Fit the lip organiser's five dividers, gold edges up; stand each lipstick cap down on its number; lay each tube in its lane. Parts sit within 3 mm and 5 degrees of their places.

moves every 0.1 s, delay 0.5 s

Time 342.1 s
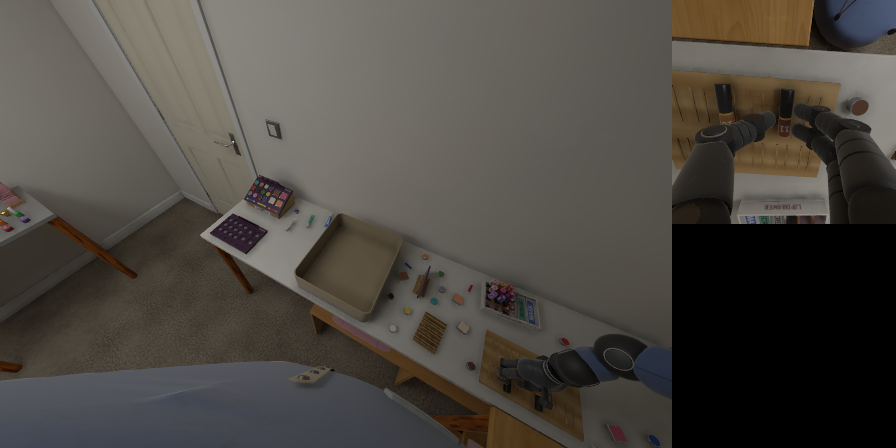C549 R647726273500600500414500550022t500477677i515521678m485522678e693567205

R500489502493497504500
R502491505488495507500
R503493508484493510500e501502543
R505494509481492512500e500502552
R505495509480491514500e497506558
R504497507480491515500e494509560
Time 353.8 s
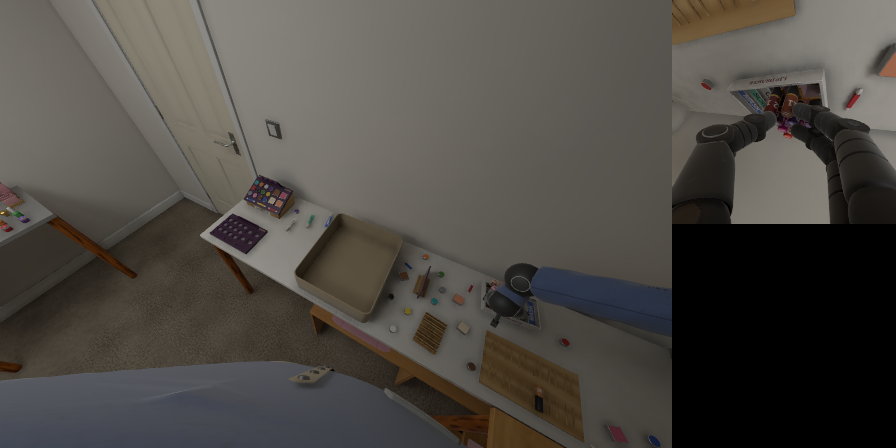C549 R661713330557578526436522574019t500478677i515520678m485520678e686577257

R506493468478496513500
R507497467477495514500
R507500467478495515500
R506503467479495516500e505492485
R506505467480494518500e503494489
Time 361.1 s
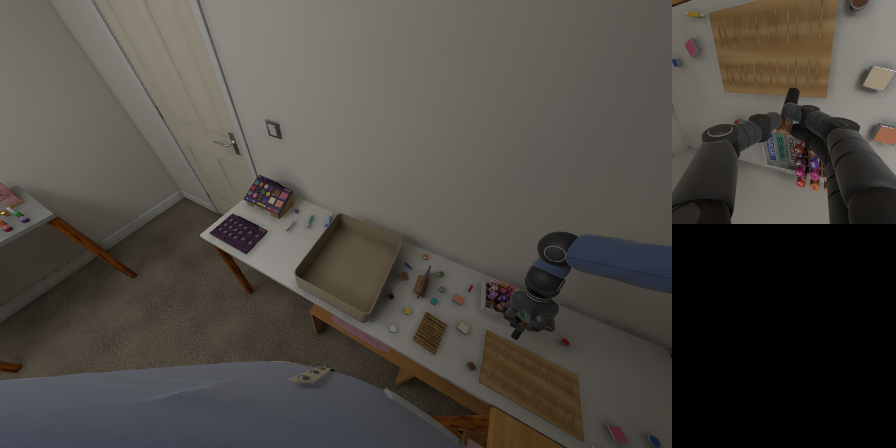C549 R660701311530594484425534557006t500485676i515507675m485519678e688556256

R492505521515503491500t500514494m500481492
R494509512510502494500
R497512505505501497500t500512495m500482493
R498515500t500509496i500502501m500484494
R499516499t500504499i500506503m500487496e498509501
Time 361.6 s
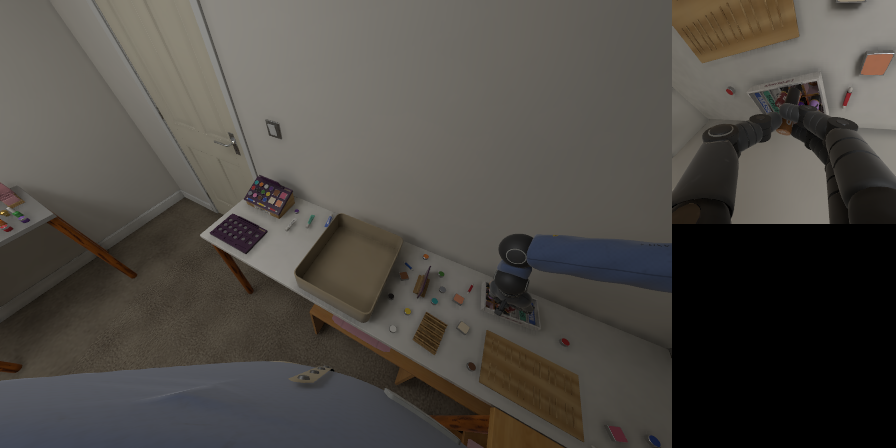C549 R656699329554583511442527577002t500486675i515503673m485520678e682560273

R499514499t500502499i500507503m500489496
R498511499t500503499
R498506499
R498501499m500491497
Rt500507498m500490497
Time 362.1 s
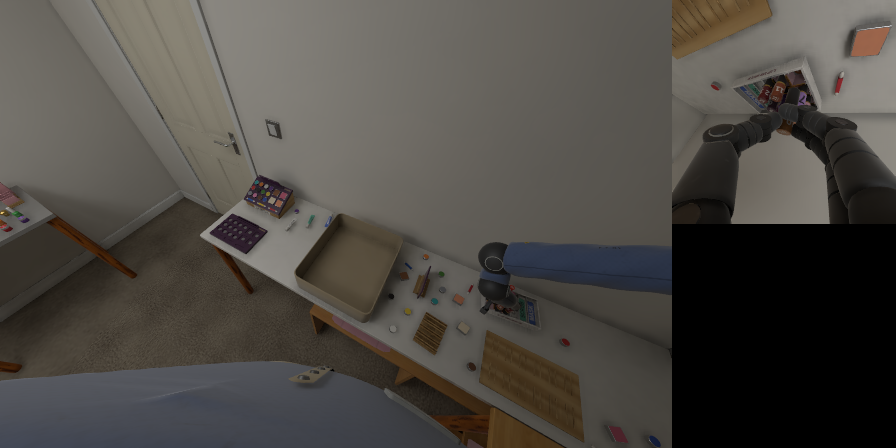C549 R654705334560577519446522581003t500486676i515503673m485520678e677567282

Ri500499500
hold
hold
hold
R499500499500500498500t500504499i500502501m500491497
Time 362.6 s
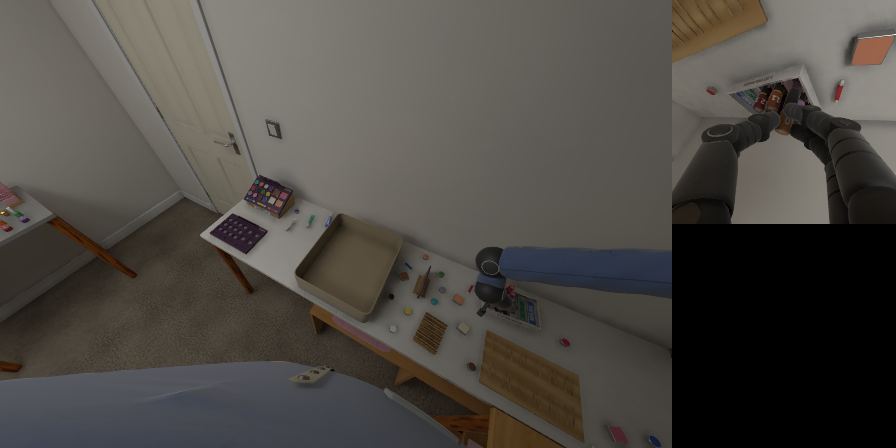C549 R654710334560577520446522581007t500484677i515509676m485519678e676570283

R499502498499500497500
R499506498t500503499m500492497
R499510499i500502500
R499516499m500494498
R498518499
R498514499t500504498
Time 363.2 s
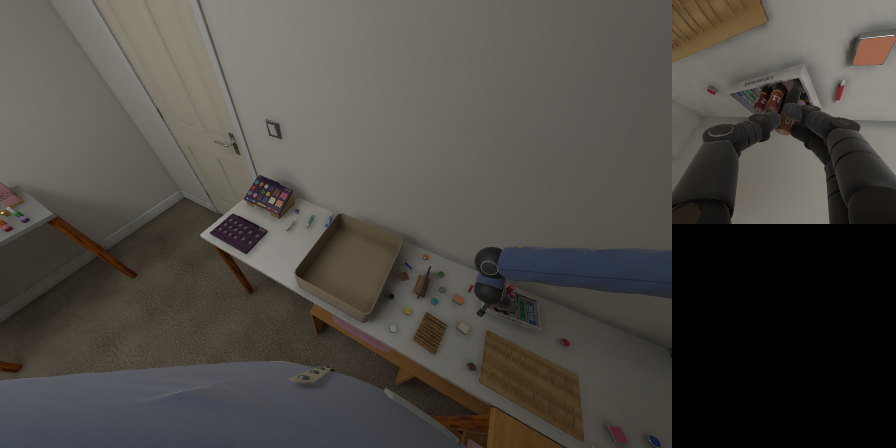C549 R654710334561577519446523581007t500484677i515509676m485519678e676570284

R498509499t500505498m500493498e500505499
R499504499i500499500e501500499
R498502499t500506498
Rm500492497
Ri500499500
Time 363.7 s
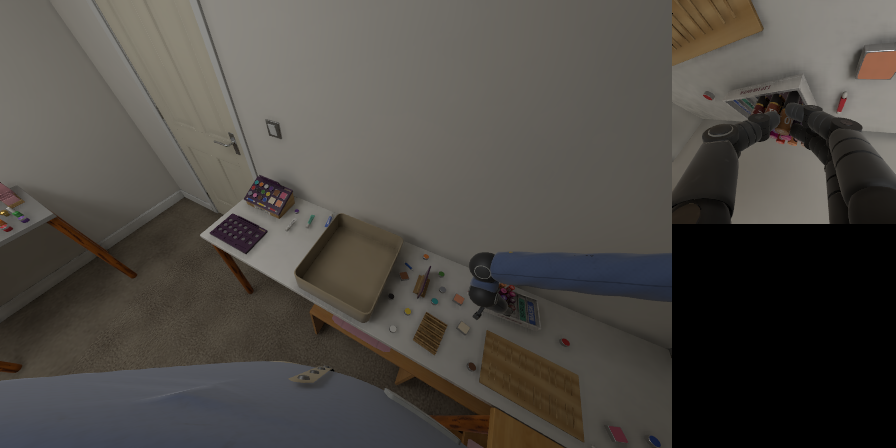C549 R655718334562576519446524581009t500483677i515511676m485519678e674576285

hold
hold
Rt500503499m500496499
Rt500501500m500500501
Rt500498500i500502500m500502500
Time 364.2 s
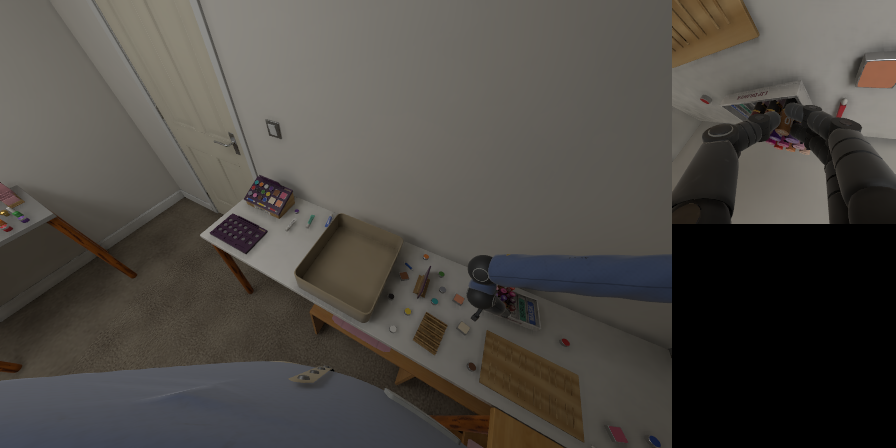C549 R655720334562576519446524581008t500484677i515510676m485519678e673577286

Rt500497500i500504500m500503500
Rt500496500i500505500m500504499
Rt500496500i500505500
Ri500506501m500500499
Ri500505501m500498500
Ri500504501
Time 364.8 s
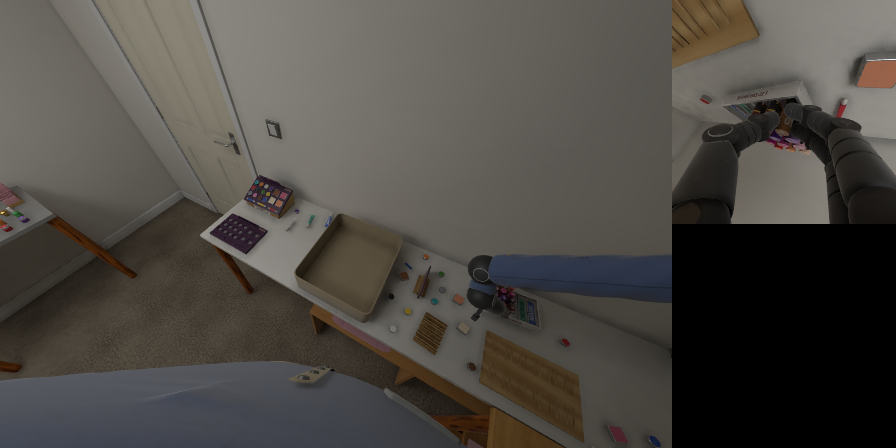C549 R655720334562576519446524581010t500482677i515510676m485520679e673577286

Ri500503501m500498500
R499496500
R499491500
R498485499
R498480499
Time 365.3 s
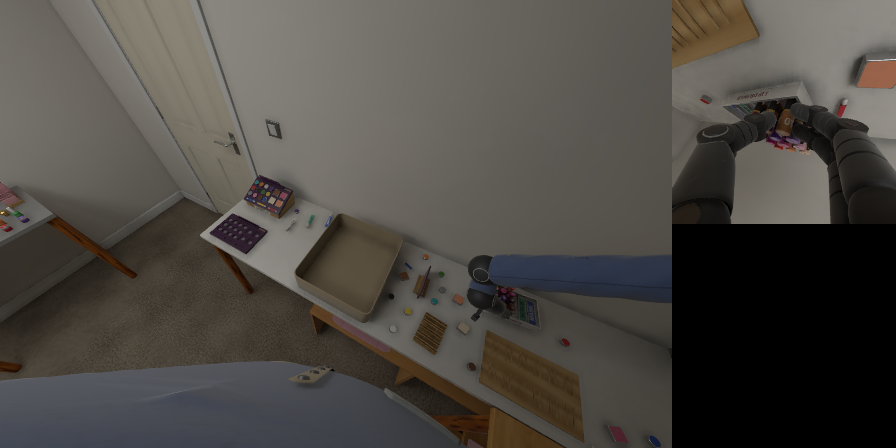C549 R655720334562576519446524581019t500478677i515518677m485522678e673577286

R498482499
R498489500
R498495500
R499497500
Rt500500499
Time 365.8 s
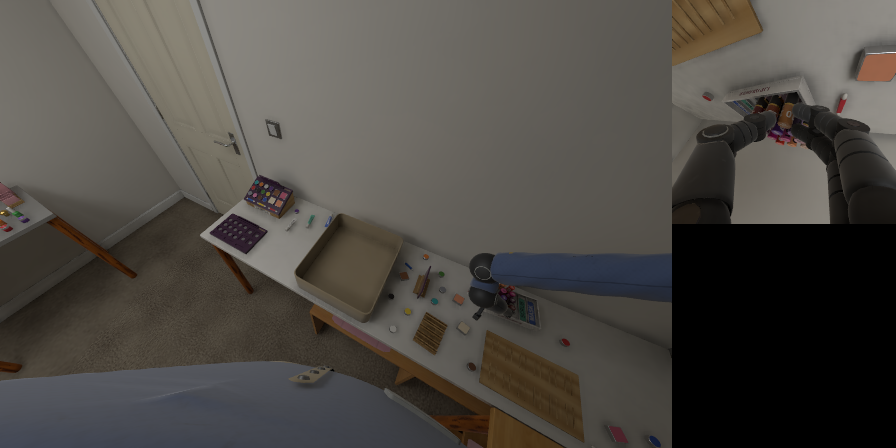C549 R655717334562576519446523581020t500478677i515520678m485521678e674576285

hold
hold
hold
R498495499
R498490499
R499478500e505486496
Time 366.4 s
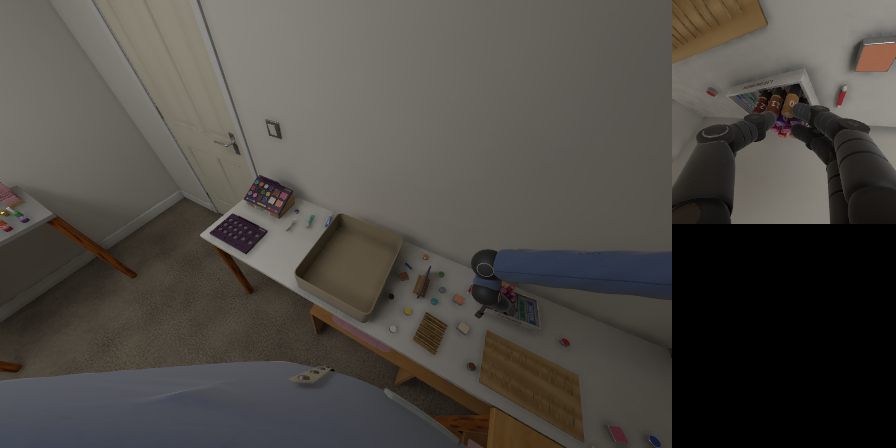C549 R655713334562576519446524581020t500478676i515520678m485521678e675573285

R498469500e506480496
R498467499e506480495
R498473498
R499483499
hold
hold
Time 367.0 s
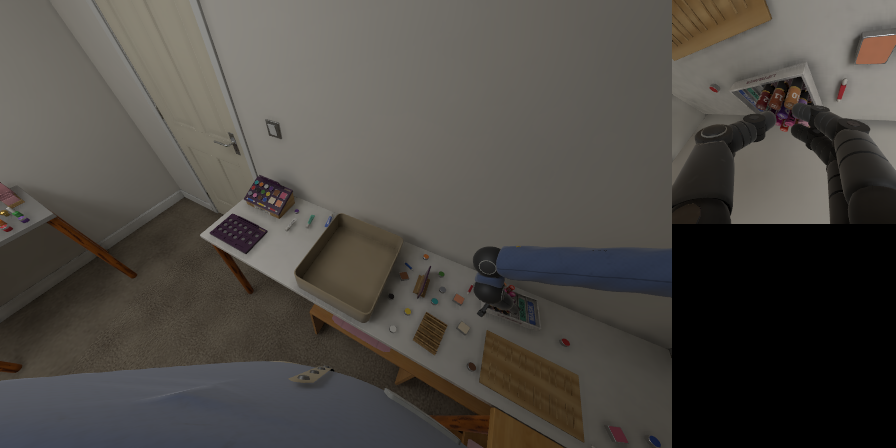C549 R655707334562576519446523581020t500478676i515520678m485521678e675571284

hold
B500501501
B503505509
B507514523
B511524538
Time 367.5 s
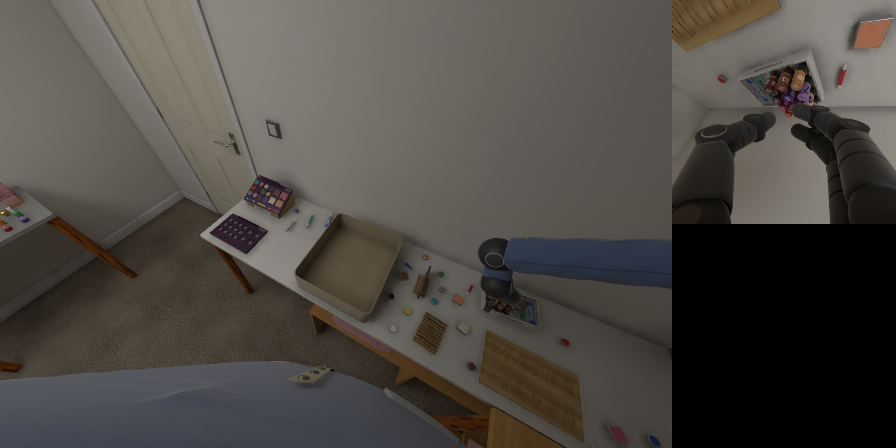C549 R655698334562576519446523581020t500478676i515520678m485521678e677564283

B514532552
B517539564
B519543570
B520545572
B519544570
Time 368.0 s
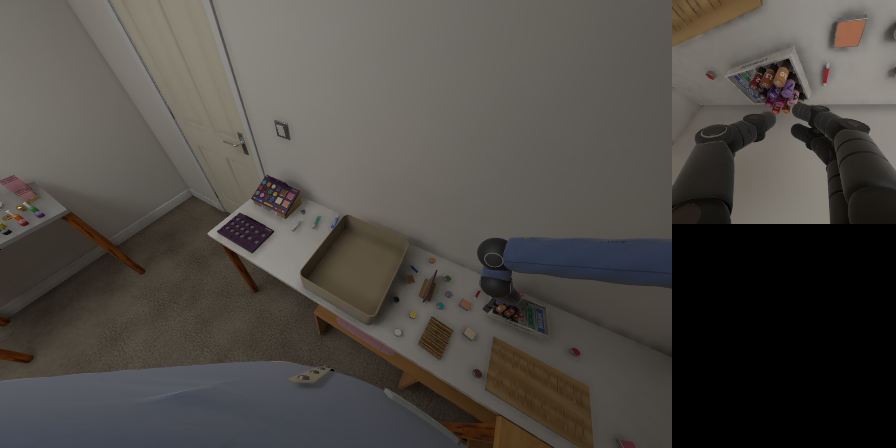C549 R654699335562576519446523581020t500478676i515520678m485521678e677564282

B517541565
B514534555
B511525541
B508515525
hold
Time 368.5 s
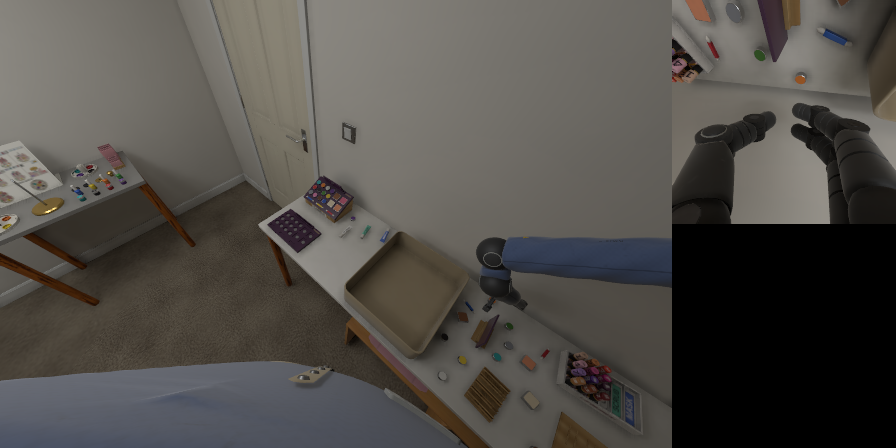C549 R654698334562576519446524581020t500478676i515520678m485521678e680564276

hold
hold
hold
hold
hold
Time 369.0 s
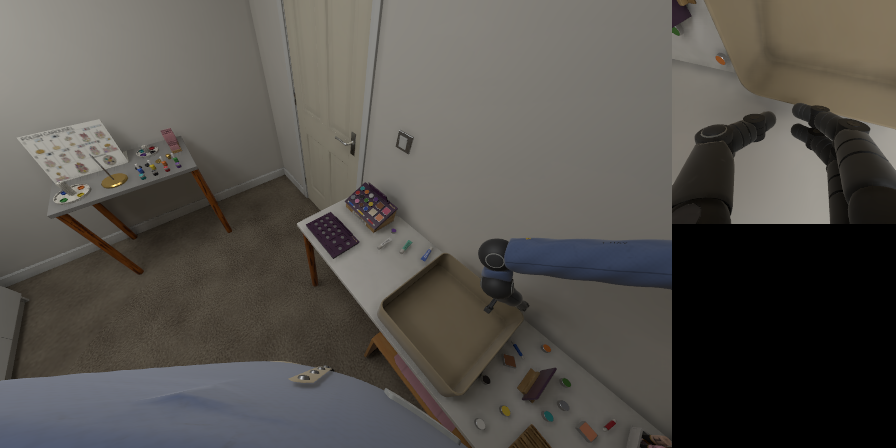C550 R656698332562576518447524581020t500478676i515520678m485521678e679564280

hold
hold
hold
hold
R494495505498497500500t500497500i500504500m500503500e497490507
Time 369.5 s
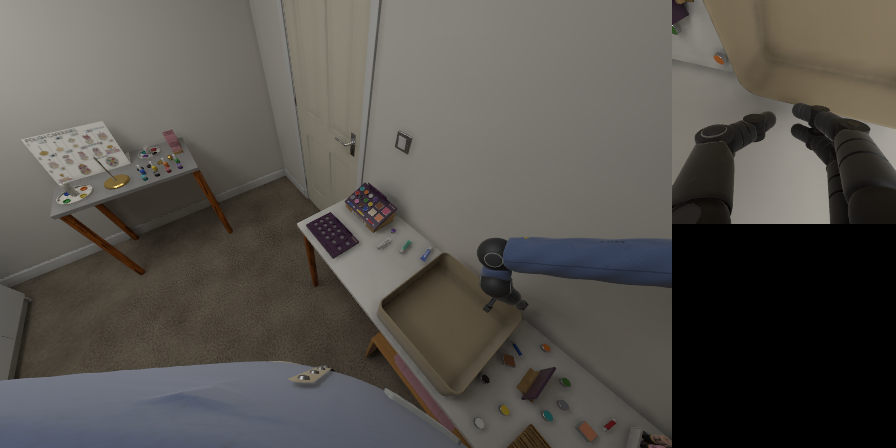C549 R654698334562576519446524581020t500478676i515520678m485521678e676564284

R488492513494494501500t500489500i500512500m500511500e494481515
R478490526489488503500t500481500i500520500m500519500e490479518
R469492535484482504500t500475500i500525500m500525500e490485518
R464493541482478505500t500473500i500527500m500528500e488489519
R463494542481477506500t500476500i500525500m500525500e487491520
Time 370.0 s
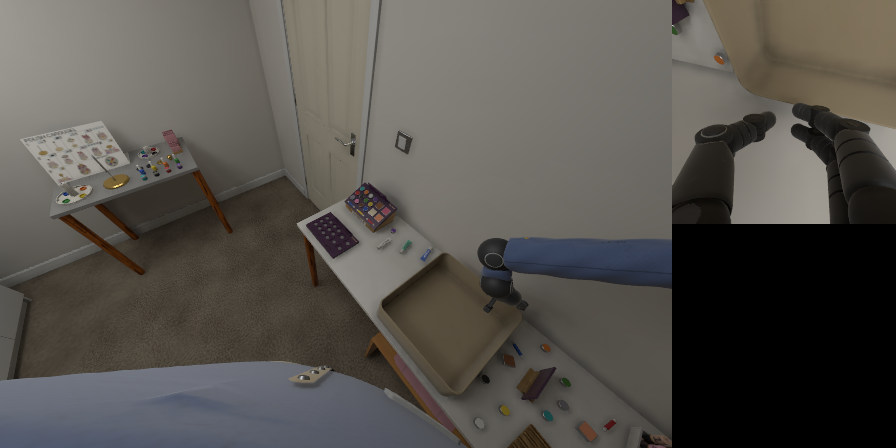C549 R654698334562576519446524581020t500478676i515520678m485521678e677564284

R464495543482476507500e488491519
R464497544484475507500e487494519
R463498543485474507500i500503500e488504516
R464499542486474508500e486504516
R465502542487474508500
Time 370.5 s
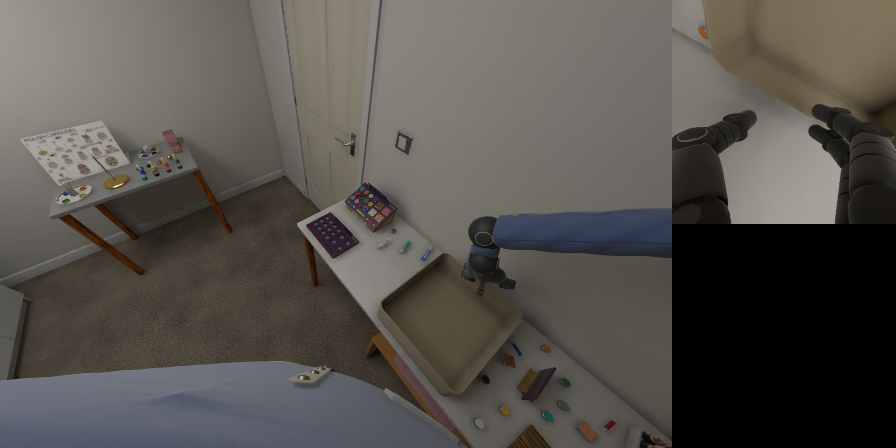C549 R642696350552584516425537555080t500448677i515550678m485550678e671556294

R465503543488473508500
R463507542489472508500
R464507543491473508500
R465511542492473509500e472508527
R464514542492472509500
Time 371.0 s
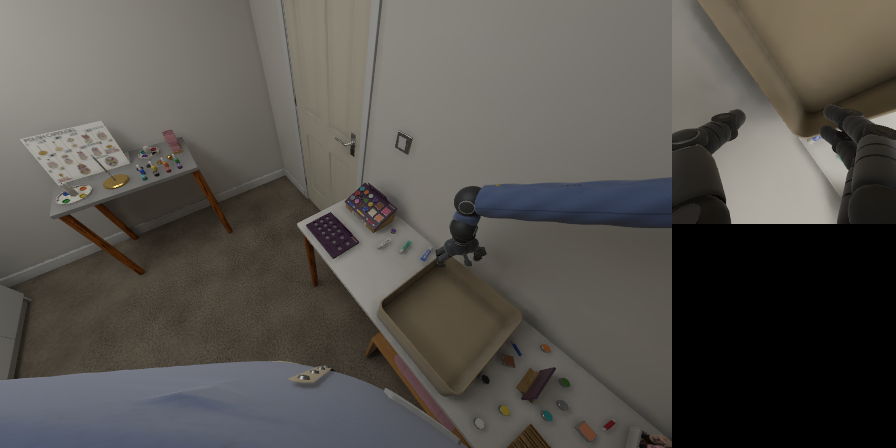C549 R623697372535593510406534505103t500437677i515562678m485562678e662555306

R465517542494472509500
R466516541495473510500
R471520534496477509500
R476521527498481507500
R485521517500488504500e476517514
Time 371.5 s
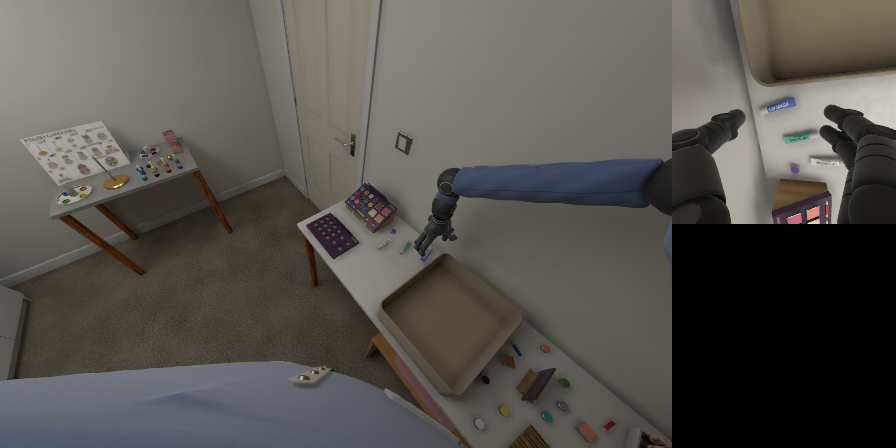C549 R605701395516599504413516454103t500437677i515562678m485562678e649555320

R492519508501494502500
R497518502
R499516500501499500500
R499514499
R499510499
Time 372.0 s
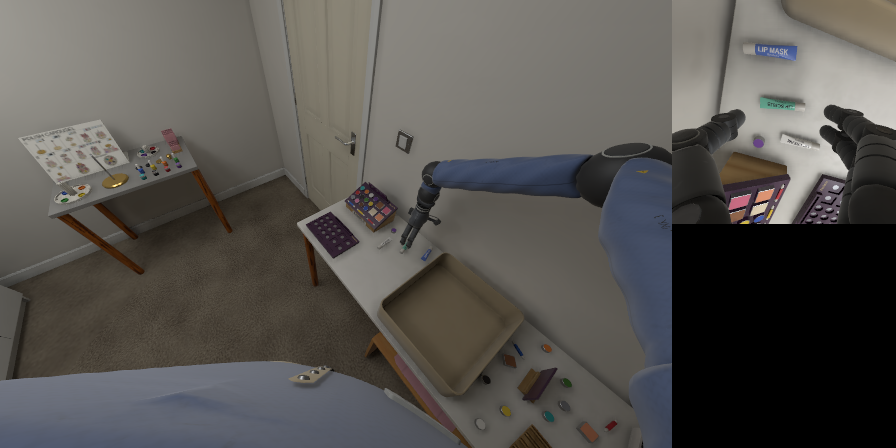C549 R590711413501600499438499421103t500437677i515562678m485562678e632563332

R499505499
hold
hold
hold
hold
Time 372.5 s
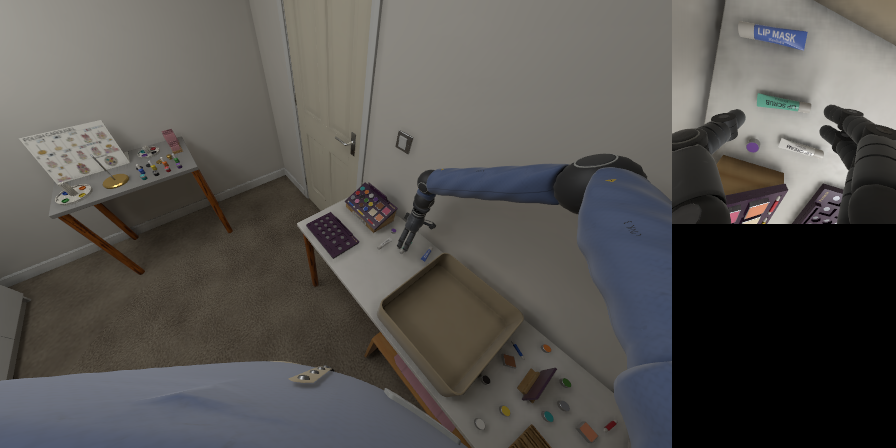C549 R589721414499600499441499419103t500437677i515562678m485562678e627569335

R499504499500503500500
R501510499500505500500
R502517498500507500500
R502520499500507500500
R500521499500505500500
R500518499
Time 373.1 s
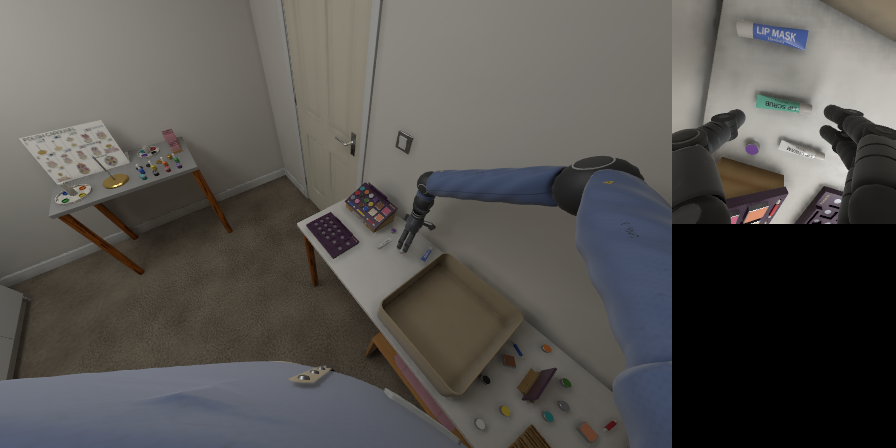C549 R589722414499600500441499419103t500437677i515562678m485562678e627571334

R499512499
R499506498
hold
R500500499
hold
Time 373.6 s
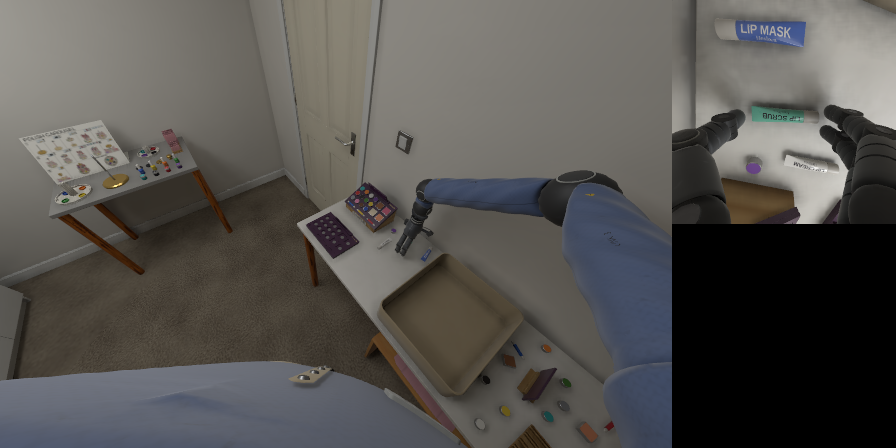C549 R590732414499600499433498426103t500437677i515562678m485562678e625579334

hold
Rt500507500i500495500m500495500
hold
hold
Rt500502500i500495500m500495500
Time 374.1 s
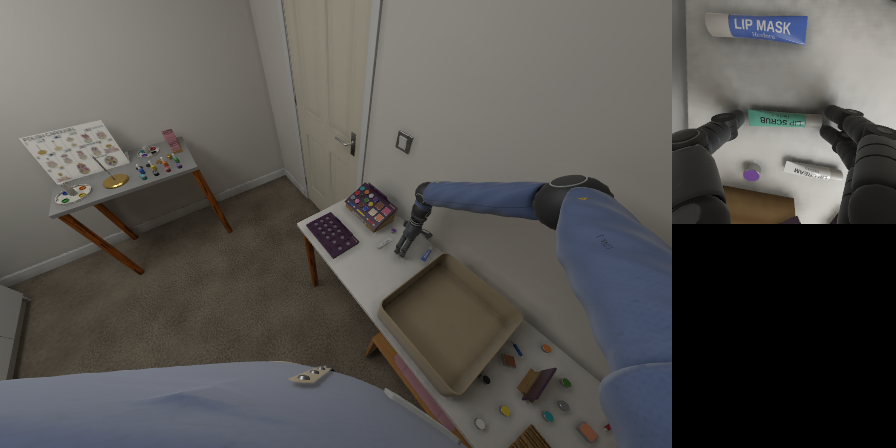C549 R590734414499600499433498426103t500437677i515562678m485562678e624581334

Ri500495500m500495500
Rt500496500i500495500m500495500
Ri500494500m500499500
Rt500501500i500498500m500498500
Rt500507500i500496500m500495500
hold
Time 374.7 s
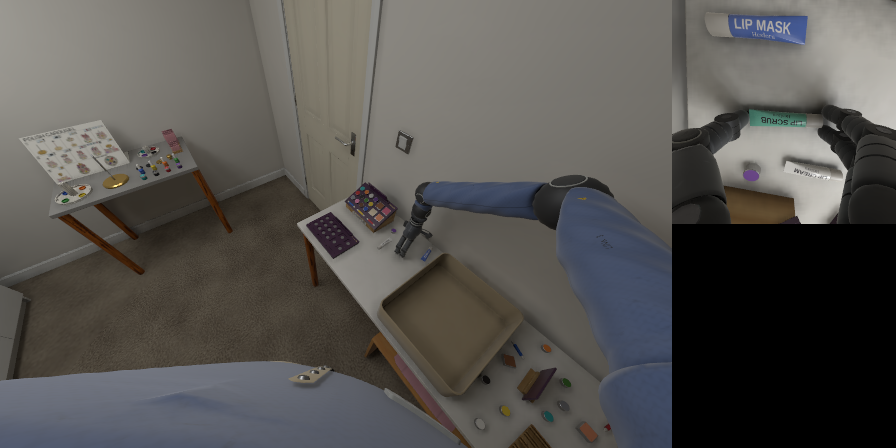C549 R590734414499600499433498426094t500442676i515559678m485559678e624581334

Ri500495500
Rm500494500
hold
Rt500505500
hold
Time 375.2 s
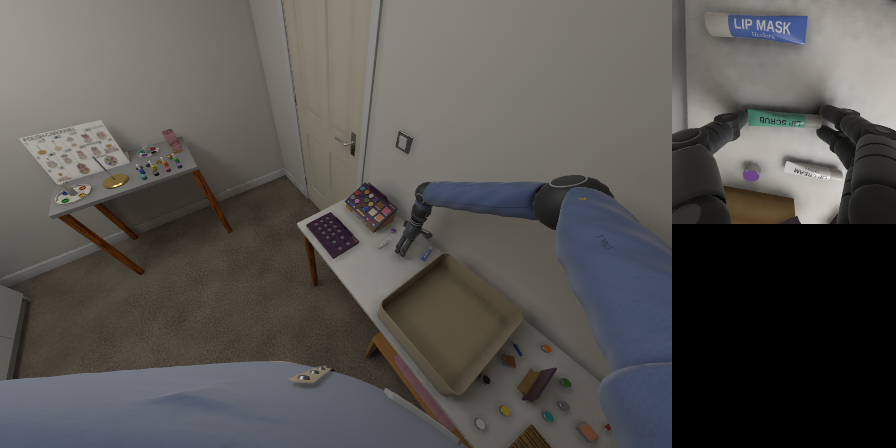C549 R590734414499600499433498426093t500441676i515557678m485557678e624581334

hold
R500497499
R500494499
R499490500
R499486499
R498484499
R499482499
R498481500e501488501
R499480500
R499480499
